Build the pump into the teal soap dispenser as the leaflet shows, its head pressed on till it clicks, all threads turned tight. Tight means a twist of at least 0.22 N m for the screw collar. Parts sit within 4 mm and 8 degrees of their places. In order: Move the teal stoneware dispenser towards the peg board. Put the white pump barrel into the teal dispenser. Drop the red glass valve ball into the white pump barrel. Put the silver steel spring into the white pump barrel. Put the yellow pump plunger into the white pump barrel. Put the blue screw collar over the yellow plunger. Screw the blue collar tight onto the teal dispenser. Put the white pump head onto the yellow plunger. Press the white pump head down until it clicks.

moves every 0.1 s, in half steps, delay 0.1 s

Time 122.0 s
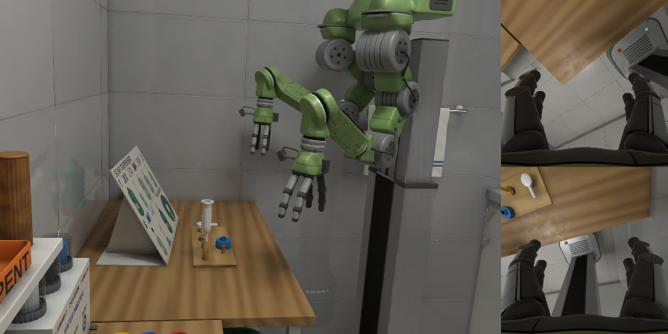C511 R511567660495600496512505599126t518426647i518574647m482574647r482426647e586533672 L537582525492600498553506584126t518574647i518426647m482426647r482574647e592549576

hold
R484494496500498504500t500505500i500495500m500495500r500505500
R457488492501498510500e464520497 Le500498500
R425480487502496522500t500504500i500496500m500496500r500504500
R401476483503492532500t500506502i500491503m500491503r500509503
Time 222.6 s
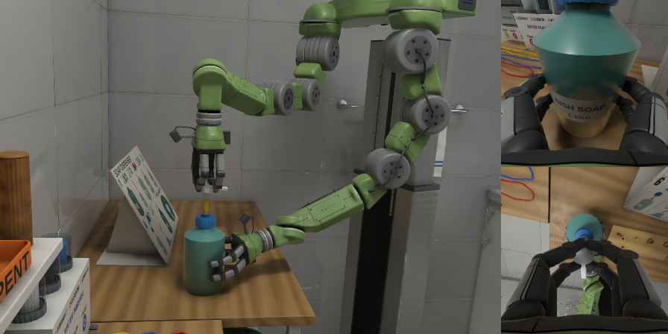C511 R478568517500600500462500593000t521495642i518508642m482508643r482488644e519516582 L479616517414521453452500588092t518554647i518446647m482447647r482554647e595558553

hold
Rt497516490i500470481m500468479r500536478
hold
hold
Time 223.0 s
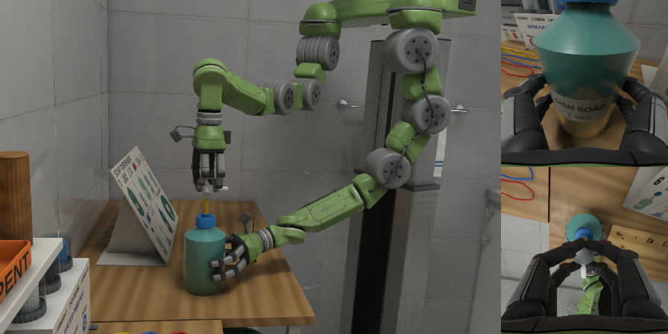C511 R478568517500600500462500593000t521495642i518508642m482508643r482488644e519516582 L479616517414521453452500588092t518554647i518446647m482447647r482554647e595558553

R501508503499494502500t497515490i500471482m500469480r500535479
R501520503499490502500
R500520504500492500500t497515491i500472483m500471481r500534480
R498508504500496500500t498514492i500473484m500471482r500533481
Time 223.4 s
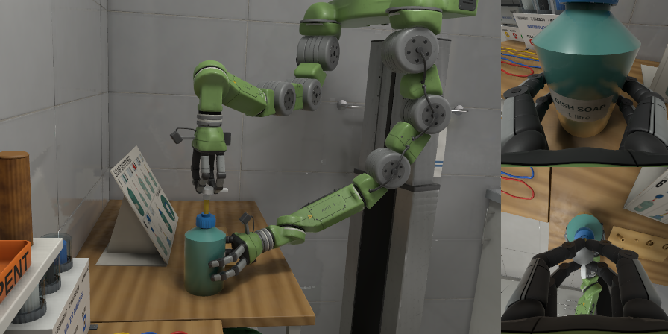C511 R478570517500600500459500591000t521494642i518508642m482508643r482487644e519517582 L479616517414521453452500588092t518554647i518446647m482447647r482554647e595558553

Rt498507495i500482490m500480489r500524488
Rt498493501i500501500m500500499r500504498
R501500503t498482504i500515504m500515503r500490502
Rt498481504i500518504m500518503r500488502
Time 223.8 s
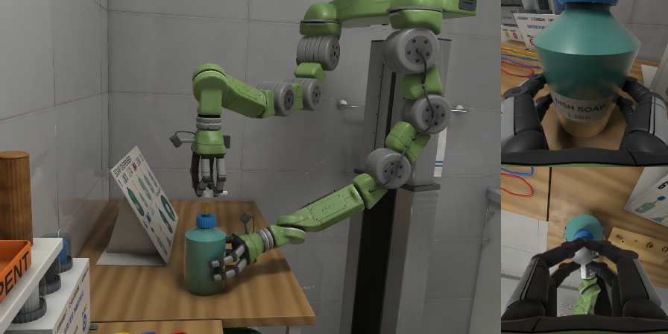C511 R478571517500600500458500591000t521492642i518509643m482508643r482486644e519517582 L479616517414521453452500588092t518554647i518446647m482447647r482554647e595558553

Rt497481505i500519504m500518504r500487503
Ri500508501m500508501
Rt499499500i500501500m500502500r500498500
Rt500503499m500499500r500501500
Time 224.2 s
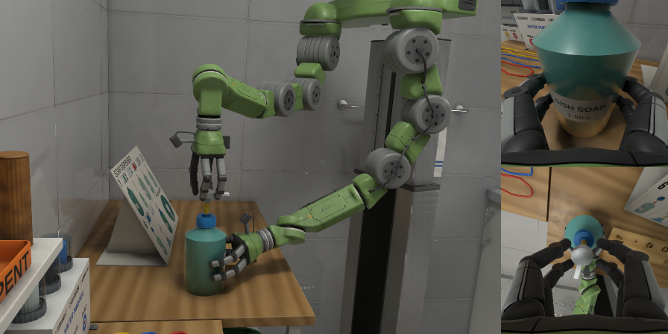C511 R478571517500600500458500591039t518472647i518527647m482526647r482473647e519518582 L479616517414521453452500588092t518554647i518446647m482447647r482554647e595558553

Rr500502500
Rm500499500
hold
hold
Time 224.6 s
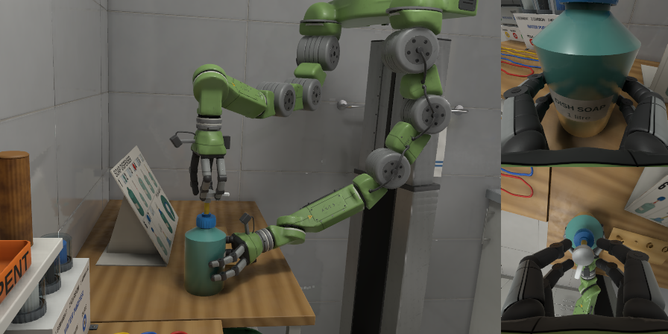C511 R478571517500600500458500591035t518474647i518526647m482526647r482474647e519518582 L479616517414521453452500588092t518554647i518446647m482447647r482554647e595558553

hold
Rt500503500i500497500m500497500r500503500
Rt500508500i500492500m500492500r500509500
Rt500507500i500494500m500494500r500506500
Rt500507498i500489497m500489497r500512497
Rt500501500i500498500m500498500r500502500
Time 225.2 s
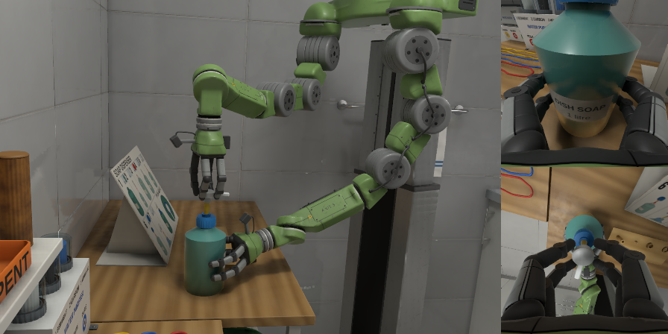C511 R478571517500600500458500591023t518481647i518520647m482520647r482480647e519518582 L479616517414521453452500588092t518554647i518446647m482447647r482554647e595558553

Rt500504500i500496500m500496500r500504500
Rt500502501i500503501m500498501r500498501
Rt500501500i500498500m500498500r500503500
Rt500510495i500483493m500484493r500518492
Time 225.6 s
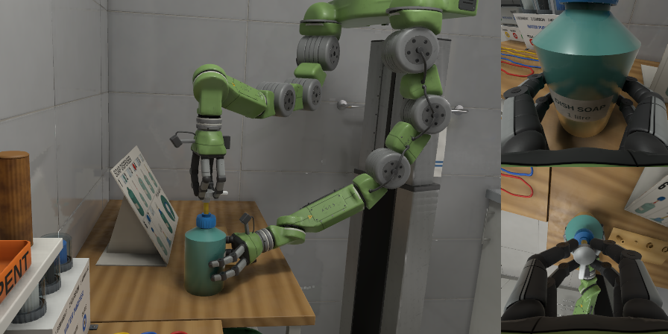C511 R478571517500600500458500591016t518485646i518516646m482516646r482484647e519518582 L479616517414521453452500588092t518554647i518446647m482447647r482554647e595558553

Rt500520490i500469484m500470484r500531483
R501498503500496500500t500525486i500465479m500465478r500535478
R501498503500476500500t500522488i500468481m500468480r500533480
R501498503500458500500m500469481r500533480
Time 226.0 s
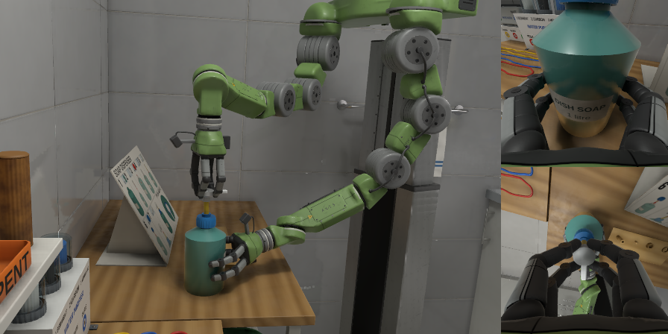C511 R478571517500600500457500590006t519489644i518511644m482511644r482488645e519518582 L479616517414521453452500588092t518554647i518446647m482447647r482554647e595558553

R501498503500466500500t499520489
hold
hold
Rt499515493i500476487m500476487r500526486
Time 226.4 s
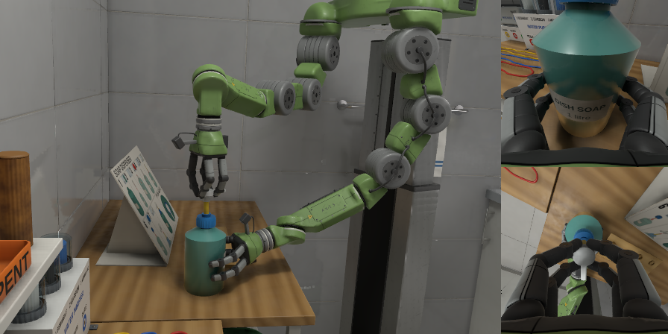C511 R478571517500600500439500579005t520490644i518511644m482510644r482488645e519517582 L479616517414521453452500588092t518554647i518446647m482447647r482554647e595558553

Rt500505498i500491497m500491497r500510497
Rt500499500i500501500m500501500r500499500
hold
Rt500499499i500501499m500501499r500499499
Rt500498500i500501500m500502500r500499500
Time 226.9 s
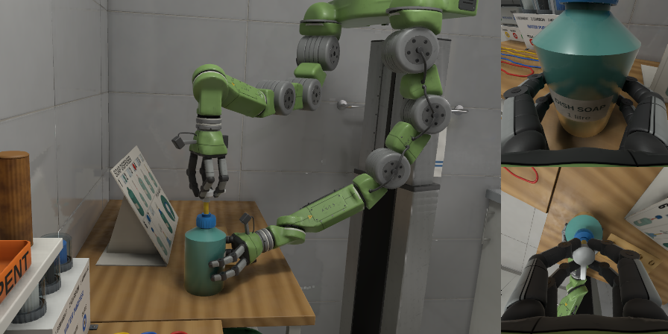C511 R478571517500600500439500579009t520488644i518513645m482512645r482486645e519517582 L479616517414521453452500588092t518554647i518446647m482447647r482554647e595558553

Rt499494500i500506500m500507500r500494500
Rt499488502i500512501m500512501r500489501
Rt498488502i500513502m500514502r500487501
Rt499493502i500508502m500508502r500493501
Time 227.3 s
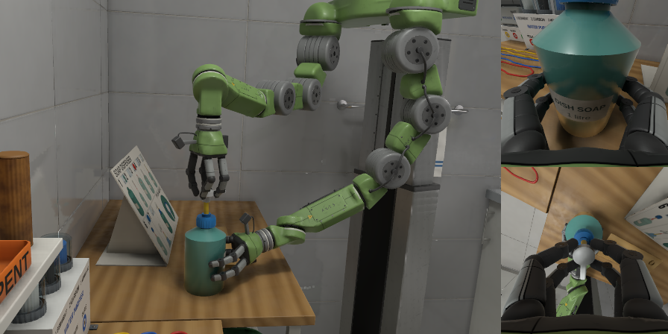C511 R478571517500600500439500579020t519482645i518518645m482518645r482481645e519517582 L479616517414521453452500588092t518554647i518446647m482447647r482554647e595558553

Ri500502501m500502501r500498501
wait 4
Rt500503500i500497500m500497500r500503500
Rt500508500i500492500m500492500r500509500
Rt500504500i500497500m500497500r500503500
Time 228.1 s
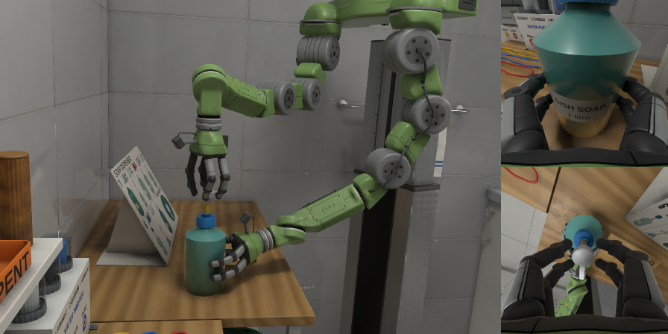C511 R478571517500600500439500579033t518475647i518524647m482524647r482475647e519517582 L479616517414521453452500588092t518554647i518446647m482447647r482554647e595558553

Rt500508497i500488496m500488496r500512496
Rt500502500i500498500m500498500r500503500
Rt500504501i500497501m500497501r500504501
Ri500504502m500499502r500497502
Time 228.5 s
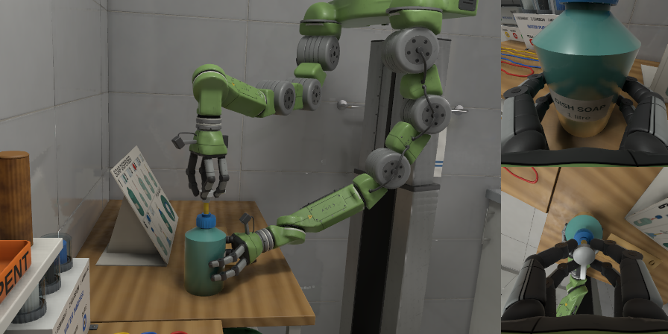C511 R478571517500600500439500579016t518483645i518516645m482515645r482485645e519517582 L479616517414521453452500588092t518554647i518446647m482447647r482554647e595558553

Rt500501500i500498500m500498500r500502500
Rt500512494i500481492m500481492r500519492
Rt500522489i500467483m500469483r500533483
R501498503500502500500t500526486i500465479m500465478r500536478
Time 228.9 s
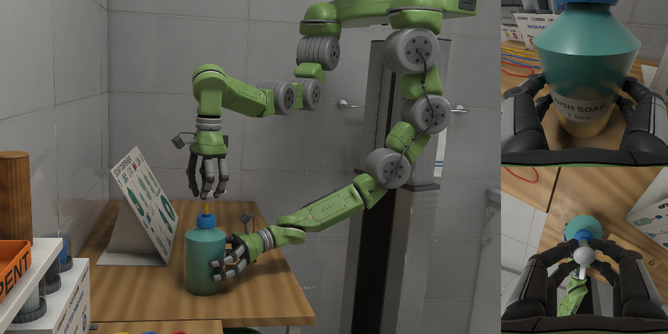C511 R478571517500600500439500579012t518486646i518514646m482514646r482486646e519517582 L479616517414521453452500588092t518554647i518446647m482447647r482554647e595558553

R501498503500516500500t500523488m500467480
R501498503500528500500t499519489i500470482m500470482r500532481
R501498503498522499500t499516491i500473485m500473485r500529484
Rt499514493i500476487m500476487r500526486
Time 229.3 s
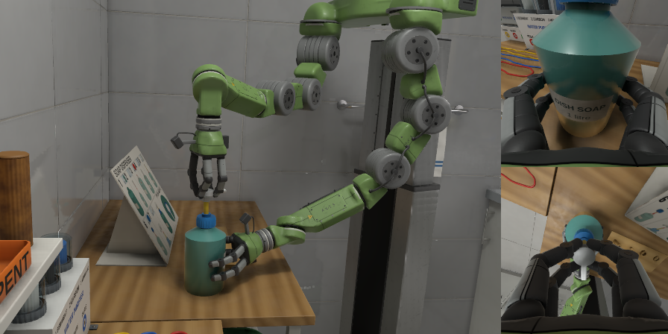C511 R478571517500600500448500585005t520490644i518511644m482511645r482489645e519517582 L479616517414521453452500588092t518554647i518446647m482447647r482554647e595558553

R500498504499502502500t499513494i500477489m500477489r500525487
Rt499510495i500483492m500483492r500519491
R501498503500500500500t500504499i500494498m500494498r500507498
Rt500500499i500500499m500500499r500499500
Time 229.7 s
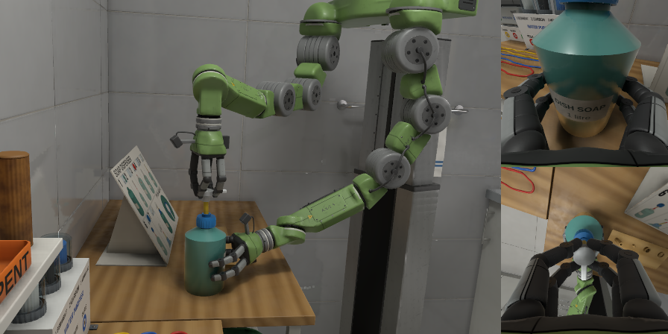C511 R478571517500600500451500587006t520490645i518511645m482511645r482488645e519517583 L479616517414521453452500588092t518554647i518446647m482447647r482554647e595558553

Rt500499500i500501500m500501500
Rt500499499i500501499m500501499r500499499
Rt500498500i500501500m500502500r500498500
Rt499494500i500506500m500506500r500493500
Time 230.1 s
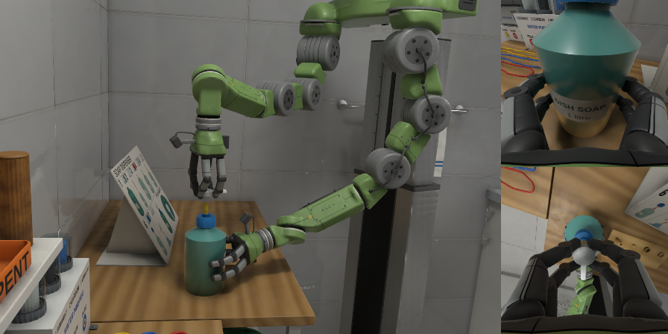C511 R478571517500600500451500587010t520488645i518513645m482513645r482486646e518517582 L479616517414521453452500588092t518554647i518446647m482447647r482554647e595558553

Rt498487501i500512501m500512501r500488501
Rt498486501i500513501m500514501r500487500
Rt499492501i500507501m500508501r500493501
Rt500499501i500502501m500502501r500499501
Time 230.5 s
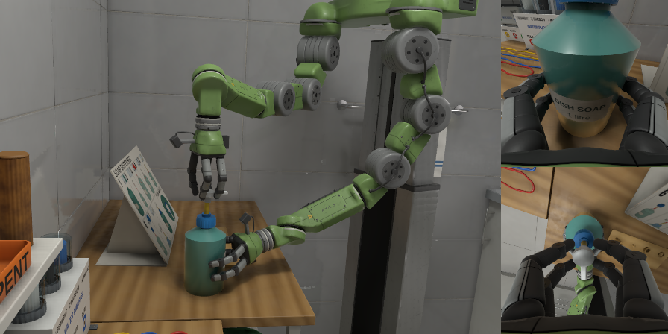C511 R478571517500600500451500587031t519476646i518523646m482523646r482476646e519517582 L479616517414521453452500588092t518554647i518446647m482447647r482554647e595558553

hold
hold
hold
hold
R503474503t500497500i500503500m500503500r500497500 Lt500481500i499531497m499531497r499465498
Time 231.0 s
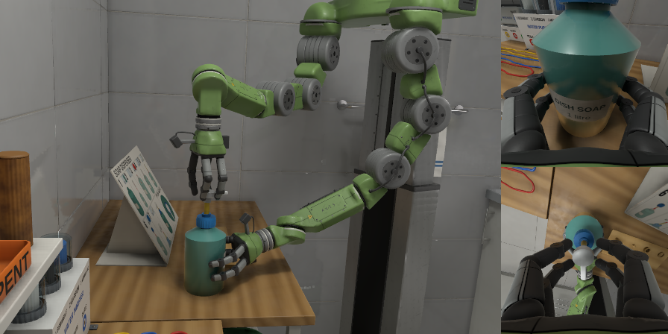C511 R478571517500600500451500587034t518475647i518525647m482525647r482475647e519517582 L479616517414521453452500588092t518554647i518446647m482447647r482554647e595558553

R504446506497500501500t500492500i500508500m500508500r500492500 Lt500493501i500511501m500511501r500488501
R509424515488500508500t500487500i500512500m500513500r500487500 Lt500501500i500499500m500499500r500501500
R517422531478500515500t500490500i500510500 Lt500501500i500499500m500499500r500501500
R531432550470500520500 Lt500502500i500499500m500499500r500501500
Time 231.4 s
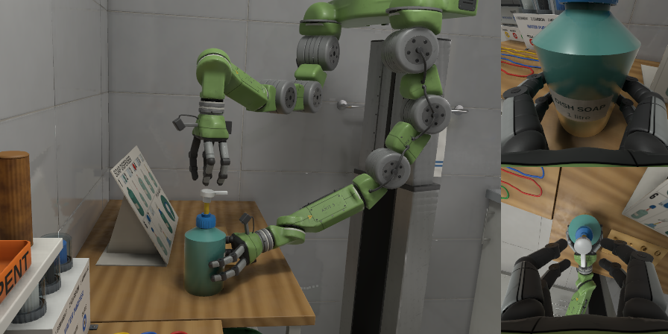C511 R479560518496600494451504587053t518465647i518534647m482534647r482466647e520516584 L479616517414521453452500588095t518556647i518444647m482445647r482556647e595558553

R541446566467500521500 Lt500502500i500499500m500499500r500502500
R541462568473500517500m500501500 Lt500506500i500495500m500495500r500505500
R533472556482500512500 L505498504t500510500i500488500m500488500r500511500
R518486529491500505500 L519496511t500510499i500488500m500488500r500511500
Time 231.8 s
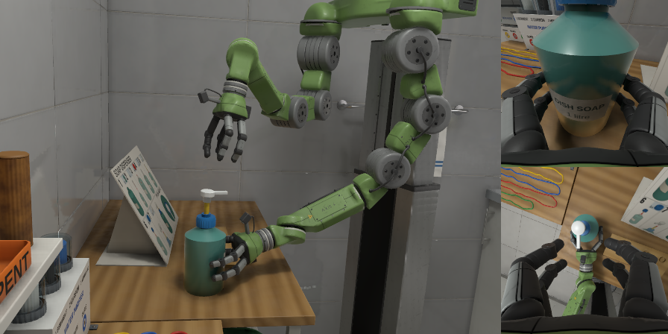C511 R486549530483595473450516585059t518462647i518538647m482538647r482462647e531528602 L479616518414520453452500588104t518560647i518441647m482441647r482560647e595558553

R507496509 L537492520i500493500
L558484532
L573476538t500501500
L576462541
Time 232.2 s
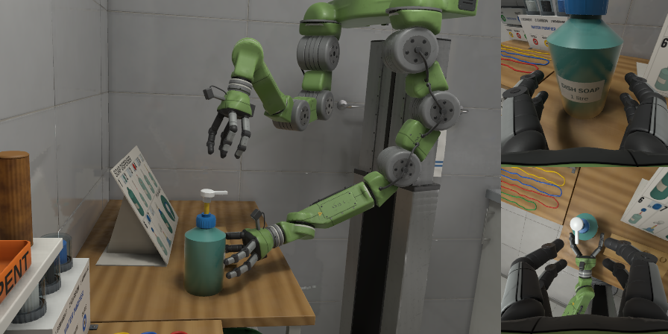C511 R487548532482594471450517585060t518462647i518538647m482538647r482462647e533530606 L488614522414521453452500588121t518569646i518431647m482431647r482569647e602556553

L568452538
L554452532
L538460523
L520474513
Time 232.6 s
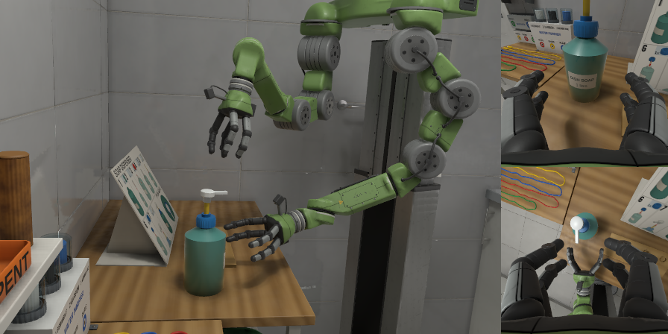C511 R487548532482594471450517585060t518462647i518538647m482538647r482462647e533530606 L501605529414521453452500588122t518569647i518431647m482431647r482569647e617550551

hold
hold
hold
hold
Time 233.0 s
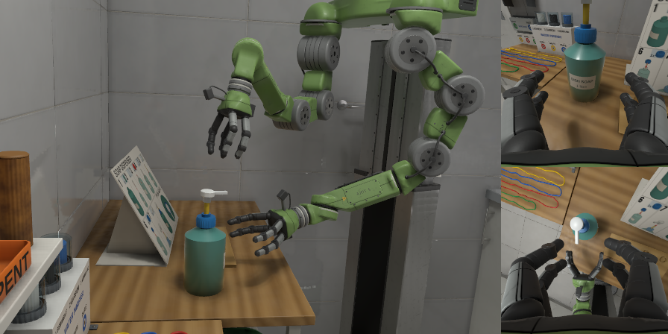C511 R487548532482594471450517585060t518462647i518538647m482538647r482462647e533530606 L502603530414521453452500588122t518569647i518431647m482431647r482569647e620548550

hold
hold
hold
hold
R510512491
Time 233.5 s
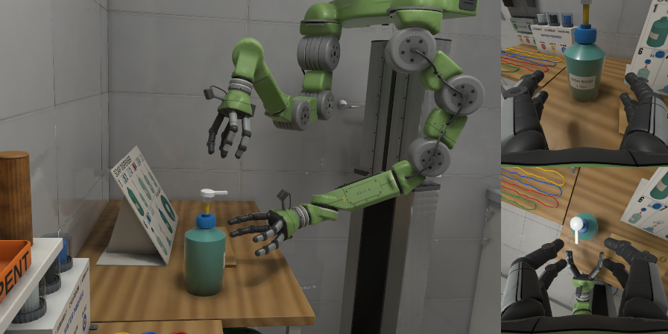C511 R487548532482594471450517585060t518462647i518538647m482538647r482462647e533530606 L503603530414521453452500588122t518569647i518431647m482431647r482569647e620548550

R517528481
R524542469
R527550462
R529556463
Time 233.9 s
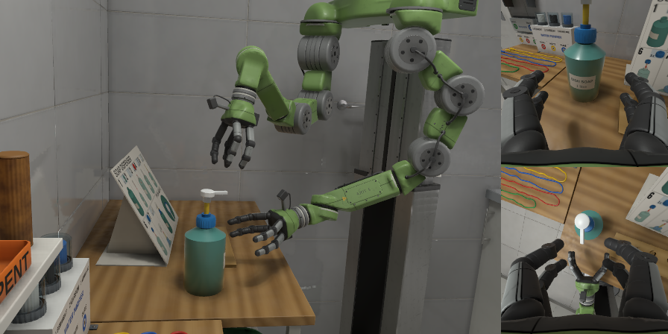C511 R490555527482594471450517585060t518462647i518538647m482538647r482462647e534532605 L503603530414521453452500588122t518569647i518431647m482431647r482569647e620548550

R525558467
R515550480
R508542492
R504532500
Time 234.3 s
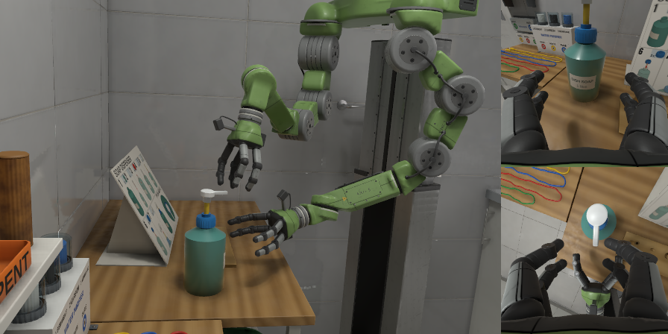C511 R495567521482594471450516585060t518462647i518538647m482538647r482462647e537537603 L503603530414521453452500588122t518569647i518431647m482431647r482569647e620548550

R502526501
R501514503
R501504503
hold
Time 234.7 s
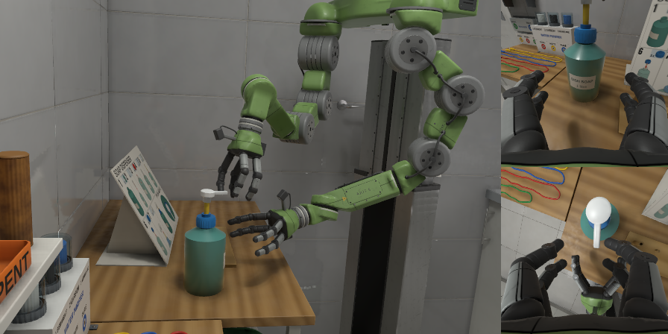C511 R495571520482594471450517585060t518462647i518538647m482538647r482462647e537540604 L503603530414521453452500588122t518569647i518431647m482431647r482569647e620548550

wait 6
R499500502
hold
hold
hold
R503498499
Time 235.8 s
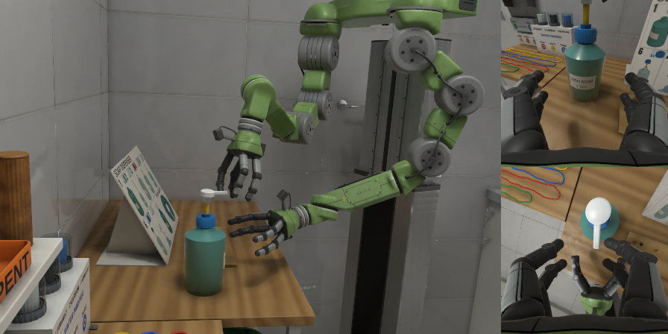C511 R495571520482594471450517585060t518462647i518538647m482538647r482462647e537540604 L503603530414521453452500588122t518569647i518431647m482431647r482569647e620548550

R504498495
R505498493
R504498495
R503498497
